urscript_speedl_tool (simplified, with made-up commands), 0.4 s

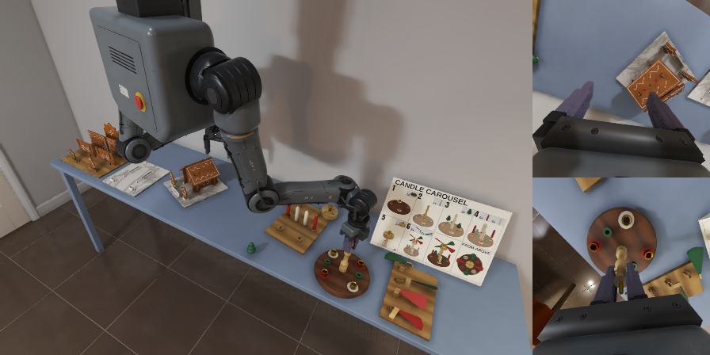R 329 815 703, 0 100 -1, 81 1 58, 20. L -191 715 1149, 0 100 0, -96 0 29, 94. Base. Camera 1755, 2 59 80, 100 -4 0

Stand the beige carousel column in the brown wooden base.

right: speedl(in_tool([0.000, 0.000, 0.000, 0.00, 0.00, 0.00]), a=5)
right: rq_move(170)
left: speedl(in_tool([0.000, 0.000, 0.000, 0.00, 0.00, 0.00]), a=5)
left: rq_move(0)
set_base([0.000, 0.000, 0.000])
